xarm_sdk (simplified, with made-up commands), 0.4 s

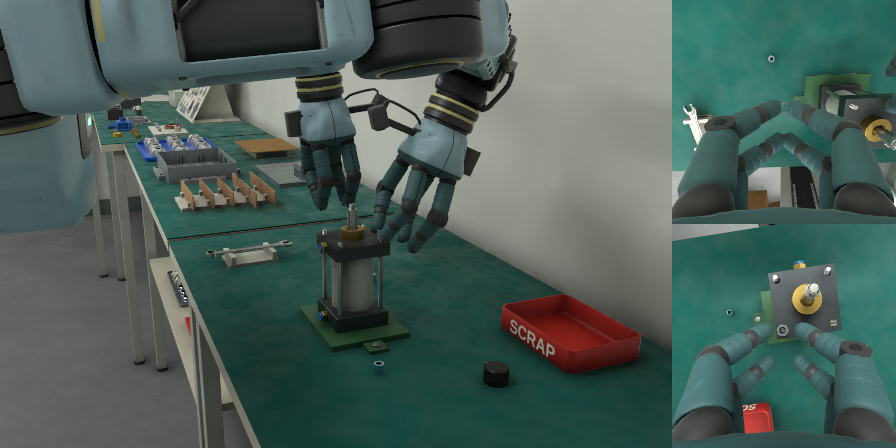R 454 -55 125, -41 5 -91, 14 99 0, 19, tips 19 -18 131, 19 18 131, -19 17 131, -19 -17 131. L 424 75 137, 11 -2 -99, -5 -100 1, 4, tips 18 10 129, 19 -10 130, -19 -5 128, -19 5 128. Base. Camera 120 -714 359, 35 89 -29, 93 -36 -1
right.set_servo_cartesian([454.0, -55.5, 125.0, -179.7, -24.5, 172.0])
right.set_gripper_position(147)
right.move_thumb(18.7, -17.9, 131.0)
right.move_index(18.6, 17.6, 131.2)
right.move_middle(-18.6, 17.2, 130.9)
right.move_ring(-18.6, -17.4, 131.0)
left.set_servo_cartesian([423.8, 75.1, 136.5, 179.1, -6.5, -2.6])
left.set_gripper_position(27)
left.move_thumb(18.3, 10.2, 129.3)
left.move_index(18.6, -9.5, 130.1)
left.move_middle(-18.6, -5.1, 127.6)
left.move_ring(-18.6, 5.0, 127.6)
base.move(0.0, 0.0, 0.0)

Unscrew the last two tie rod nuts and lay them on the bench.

right.set_servo_cartesian([447.9, -69.1, 125.1, -180.0, -24.8, 133.5])
right.set_gripper_position(75)
right.move_thumb(18.8, -12.9, 131.0)
right.move_index(18.6, 13.7, 131.2)
right.move_middle(-18.6, 13.3, 131.0)
right.move_ring(-18.6, -13.5, 131.1)
left.set_servo_cartesian([442.9, 92.2, 49.9, 179.9, -0.7, -0.2])
left.set_gripper_position(0)
left.move_thumb(18.3, -7.9, 120.3)
left.move_index(18.6, 19.5, 112.1)
left.move_middle(-18.6, 17.0, 113.6)
left.move_ring(-18.6, -17.1, 113.6)
base.move(-0.1, 0.0, 0.0)
